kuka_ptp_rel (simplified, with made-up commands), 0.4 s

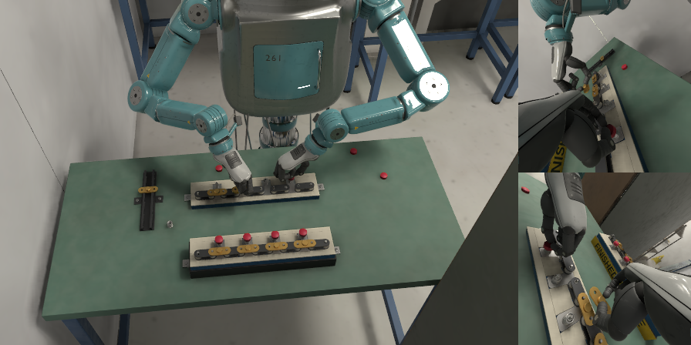R joints 20 38 -31 125 33 -76 17, 414 -165 65, 0 0 -100, 87 50 0, 3, tips 17 34 106, 18 59 108, 6 45 63. L joints 64 28 -88 108 56 -49 7, 372 -19 42, 1 -1 -100, -25 97 -2, 0, tips 17 -37 104, 19 -55 106, 6 -43 74. Torso joints 370. Base. Camera 1254 -188 1170, -63 6 -78, 10 100 -1

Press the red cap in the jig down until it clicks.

R: PTP_REL {A1 2.32, A2 -9.07, A3 -7.32, A4 0.55, A5 -9.51, A6 -5.93, A7 4.71}
R: GRIP(0.4)
L: PTP_REL {A1 1.59, A2 2.44, A3 1.49, A4 4.43, A5 0.68, A6 -2.65, A7 2.20}
L: GRIP(15.2)
L: SET_thumb({thumb_x -0.1, thumb_y 14.1, thumb_z 1.5})
L: SET_index({index_x -1.7, index_y -13.6, index_z -0.2})
